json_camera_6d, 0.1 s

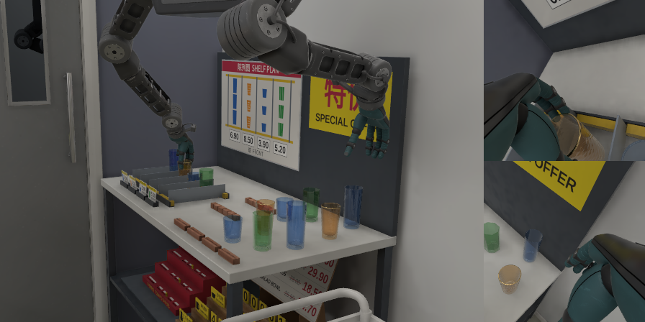R 293 -22 1342, -25 94 23, 65 -1 76, 96, tips 15 -12 123, 21 106 124, 4 106 125, -13 107 122. L -216 12 2057, -4 98 22, -24 20 -95, 62, tips 15 -8 125, 24 -85 125, 7 -85 125, -10 -40 66. Base. Camera 519, 1 -98 -20
{"right": {"position": [0.293, -0.022, 1.342], "rotation": [-0.714, -0.342, 0.611, 0.652, -0.007, 0.758], "gripper": 0.096, "thumb": [0.015, -0.012, 0.123], "index": [0.021, 0.106, 0.124], "middle": [0.004, 0.106, 0.125], "ring": [-0.013, 0.107, 0.122]}, "left": {"position": [-0.216, 0.012, 2.057], "rotation": [0.969, 0.090, -0.230, -0.244, 0.200, -0.949], "gripper": 0.062, "thumb": [0.015, -0.008, 0.125], "index": [0.024, -0.085, 0.125], "middle": [0.007, -0.085, 0.125], "ring": [-0.010, -0.040, 0.066]}, "base": [0.000, 0.000, 0.000]}

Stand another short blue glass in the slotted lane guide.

{"right": {"position": [0.293, -0.022, 1.342], "rotation": [-0.714, -0.342, 0.611, 0.652, -0.008, 0.758], "gripper": 0.096, "thumb": [0.015, -0.012, 0.123], "index": [0.021, 0.106, 0.124], "middle": [0.004, 0.106, 0.125], "ring": [-0.013, 0.107, 0.122]}, "left": {"position": [-0.213, -0.007, 2.049], "rotation": [0.969, 0.090, -0.230, -0.244, 0.200, -0.949], "gripper": 0.065, "thumb": [0.015, -0.005, 0.125], "index": [0.024, -0.088, 0.125], "middle": [0.007, -0.088, 0.125], "ring": [-0.010, -0.040, 0.066]}, "base": [0.000, 0.000, 0.000]}
